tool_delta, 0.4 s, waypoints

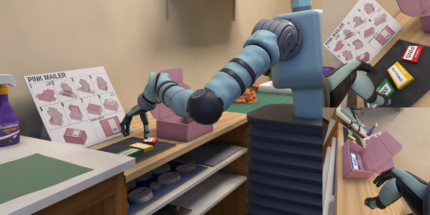R 251 312 1840, -18 98 -2, -98 -18 -12, 40, tips 13 13 105, 18 66 105, 4 66 105. L -85 361 1413, 0 100 0, 86 0 -52, 63, tips 13 -1 104, 18 -77 105, 3 -78 105. Base. Camera 1196, 0 19 98, 100 0 0

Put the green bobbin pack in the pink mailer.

R500500500500500500501t500500500i500501501m500500500 L455493529500499499500t500500500i500500500m500500500 B500500500
